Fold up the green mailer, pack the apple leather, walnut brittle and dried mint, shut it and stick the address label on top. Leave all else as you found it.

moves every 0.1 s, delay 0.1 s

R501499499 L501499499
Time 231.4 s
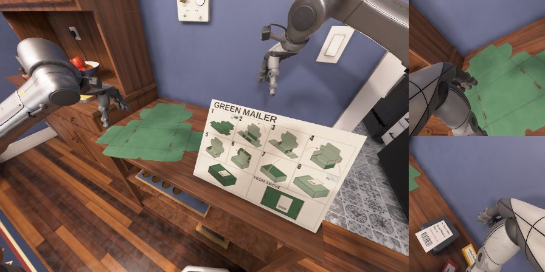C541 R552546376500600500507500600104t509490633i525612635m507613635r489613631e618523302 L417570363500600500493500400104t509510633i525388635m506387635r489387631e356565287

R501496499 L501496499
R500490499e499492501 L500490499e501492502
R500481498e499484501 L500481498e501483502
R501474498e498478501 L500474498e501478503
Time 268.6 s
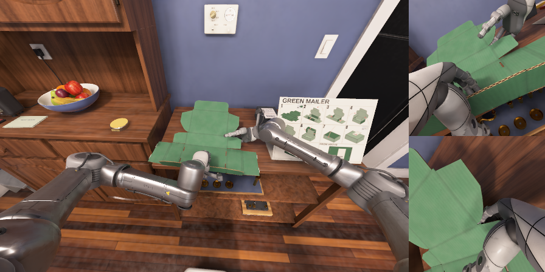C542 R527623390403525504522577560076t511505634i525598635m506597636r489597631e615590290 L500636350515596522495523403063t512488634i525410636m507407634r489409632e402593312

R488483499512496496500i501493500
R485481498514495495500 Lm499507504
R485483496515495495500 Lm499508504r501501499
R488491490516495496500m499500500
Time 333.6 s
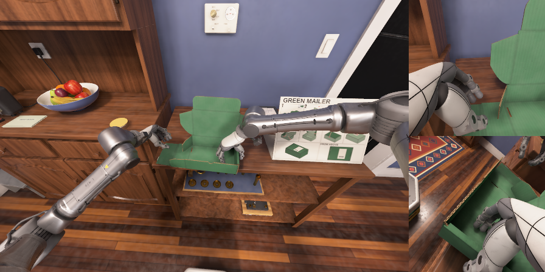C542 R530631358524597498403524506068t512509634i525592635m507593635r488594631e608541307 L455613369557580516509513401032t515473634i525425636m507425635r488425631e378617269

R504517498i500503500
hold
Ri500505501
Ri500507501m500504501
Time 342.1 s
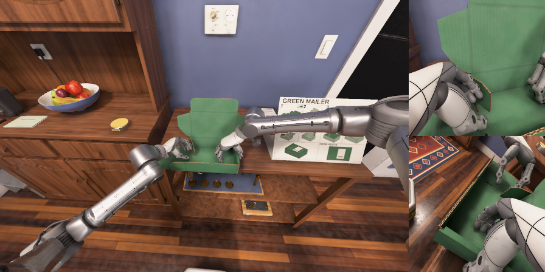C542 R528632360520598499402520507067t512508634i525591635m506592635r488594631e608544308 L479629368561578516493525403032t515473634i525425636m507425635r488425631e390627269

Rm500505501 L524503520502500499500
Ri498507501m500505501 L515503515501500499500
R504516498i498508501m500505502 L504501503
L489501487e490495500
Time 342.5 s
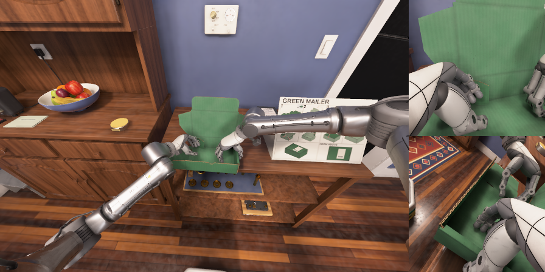C542 R529632360520598499402520507067t512508634i524591635m506593635r488594631e608544308 L487629374563576518493528404031t515473634i525425636m507426635r488425631e399629275

Ri499509500m501506501 L478501477m500498501e478494491
L470500481498500500500e473489492
Ri499510500 L467500490496500500500
L466500496495501501500m500501500
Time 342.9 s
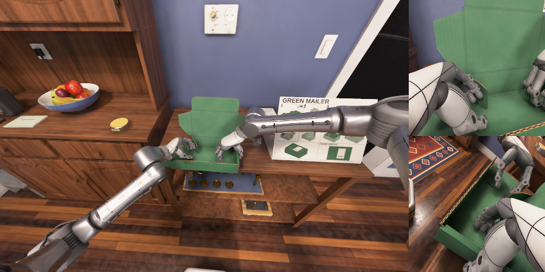C542 R529632360520598499402520507068t512509634i524592636m506593635r488594631e608544308 L482628368563576518494528404032t515473634i525425636m507425635r488425631e391627268

Rt500501499i499510500 L465499497494501501500
L463492496493500501500
Ri499511500 L461485493493500500500
Rt500499500 L465484483492500500500
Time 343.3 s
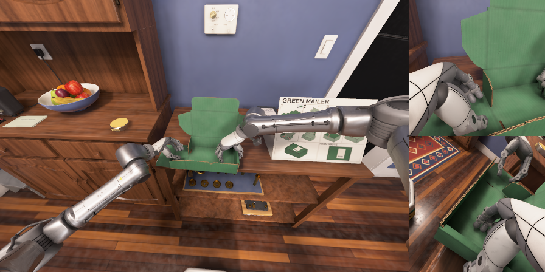C542 R529632360520598499402520507067t512509633i525592636m506593635r488594631e608544308 L465627366562577511493520402032t515473634i525425636m507425636r488425631e377618266

Rt500499501m501506501 L471489472492500501500
Rt500499501i499512500 L481499464492500501500
Ri499512499 L493508463492501501500
Ri499513499 L514514476
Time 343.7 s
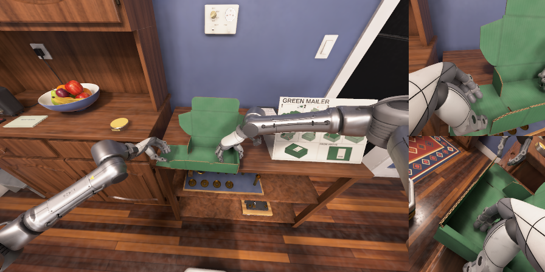C542 R529632361520598499402520507068t512508634i525592636m507594635r488594631e608544308 L453622355562578504494510401032t515473634i525425636m507425636r488425631e364607258

L531514494
Ri499513499 L532509516498500500500
L523504531497500500500
Ri499514499m500505501 L517501534496500501500
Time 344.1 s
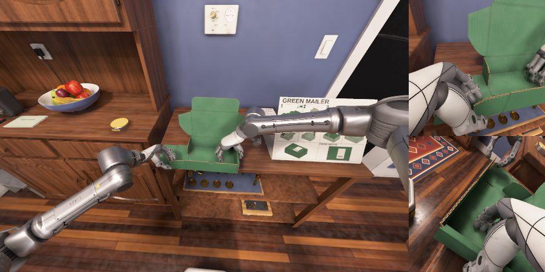C542 R529632361520598499402520507069t512508634i525592636m507594635r488594631e608544308 L461626352562579499493504400032t515473634i525425636m507425636r488425631e369613261

L518501530496500501500
L523501523495500501500
L527501517494500500500
L530501509495499500500
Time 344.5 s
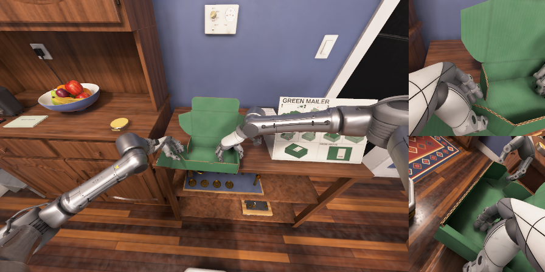C542 R529632361520598499402520507069t512508634i525592635m507594635r488594631e608544308 L469626364561579494493498400033t514475634i525425636m507425636r488425631e377612276

Ri498515499 L530501502495499501500t500498500
L528502495496500501500
L525502490496500500500
L522503482497500500500
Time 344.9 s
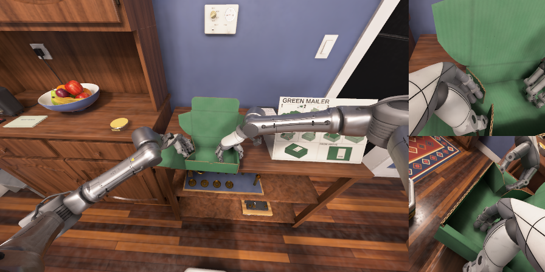C542 R529632360520598499402520507069t512508634i525593635m507594635r488594631e608544308 L481626365561579488493490401032t515473634i525425636m507425636r488425631e385613285

Ri499516498m500504501 L519503477497500500500
L512503483
L504503495
Rm500504502 L492502513t499505501
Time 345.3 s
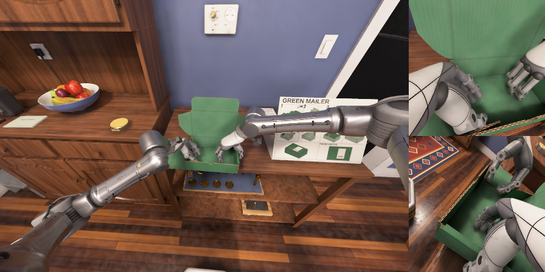C542 R529632360520598499402520507069t512508634i525593635m507595635r488594631e608544308 L488626358561578485493487401027t515469634i525425636m507425636r488425631e390617285

Ri499516499m500504502 L481501525t499506501e496484515
Ri499516499m500503502 L472499524503500500500t499504501
L468499514505500500500t500502500
L466500508506499500500t500500499
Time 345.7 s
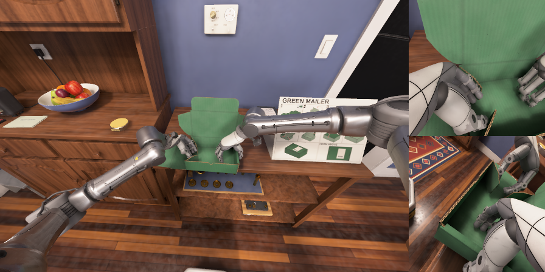C542 R529632360520598499402520507069t512508634i525593635m507595635r488594631e608544308 L482626365561578485492487401032t515474635i525426636m507426636r488425631e386612286

Ri499517499 L469500506506499499500
Ri499517498m500503502 L480501504504500499500t500499500
L492502502502500500500
Ri499518498
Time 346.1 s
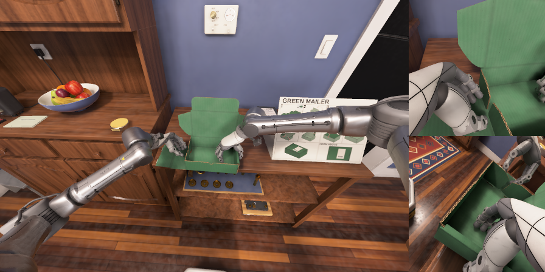C542 R529632360520598499402520507069t512508634i525593636m506595635r488594631e608544308 L471626368561579492493495400032t515474634i525425636m507426636r488425631e378611280

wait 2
Rm500502502
hold
L500503501
Ri499519498
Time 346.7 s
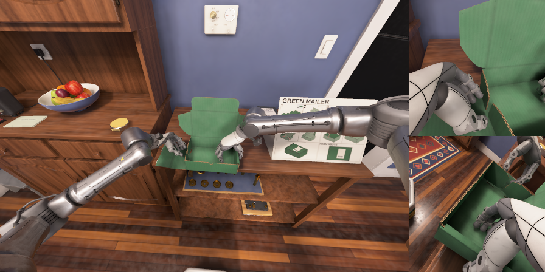C542 R529632360520598499402520507069t512508634i525593636m506595635r488594631e608544308 L470626368561579492493496400032t515474634i525425636m507426636r488425631e378611280

hold
hold
Ri499519497 L484503485500498498500t500502500i500497500m500497500r500498500
Ri499520497 L468505469501495496500t499506500i500494500m500494500r500494500
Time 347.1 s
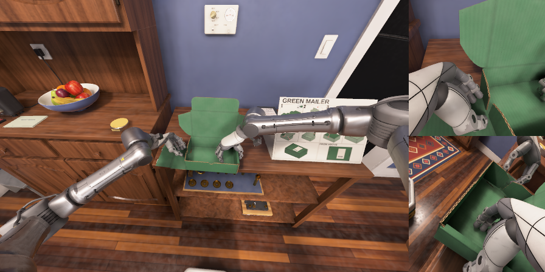C542 R529632360520598499402520507069t512508634i525593636m506595636r488594631e608544308 L470626368561579492493496400032t515474634i525425636m507426636r488425631e378611280

Rm500501501 L459508459502491492500t499509500i500491500m500491500r500491500
L459509458503488488500t499509500i500492500m500492500r500491500
L460510458503486487500r500495500
L462511458502485487500
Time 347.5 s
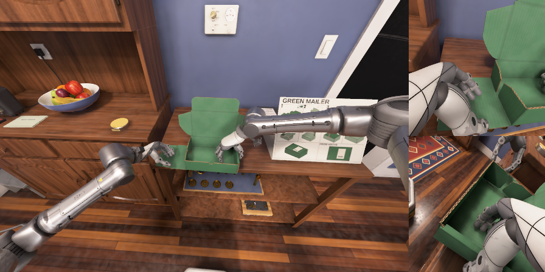C542 R529632360520598499402520507069t512508634i524594635m507594635r488594631e608544308 L456627355569572502504499400049t513481634i525417636m507417636r488416631e369614256

Ri500519497 L470517460502486487500
L480525464503486487500
L502534478503487488500
L524539494502489490500
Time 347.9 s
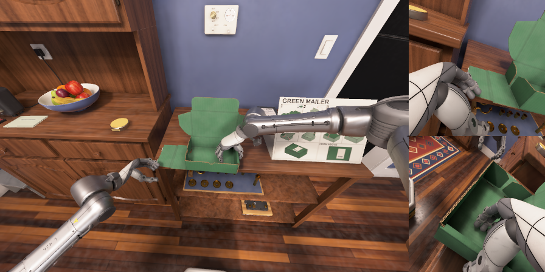C542 R529632361520598499402520507070t512508634i525594635m507595635r488594631e608544308 L443632339579558520524501403053t513484634i525415636m507415636r488414631e372622222

L541531508501494494500
Rm500500502 L545515515
L531497513
Rm499500502 L515486506
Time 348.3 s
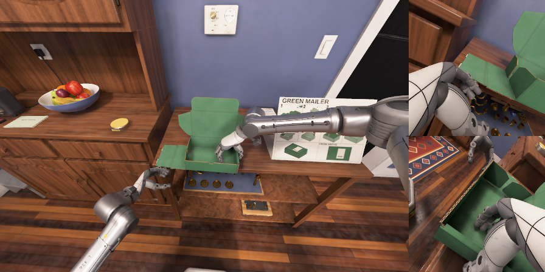C542 R529632361520598499402520507070t512508634i525594635m507595635r488594631e608544308 L456643341581550529534500406053t513484634i525415636m507415636r488414631e395637217

L504483504500502500500
L502486507500504500500i501498500m500498500
Ri501518498 L502487511500506500500m500496500
L503486514500508500500m501492501
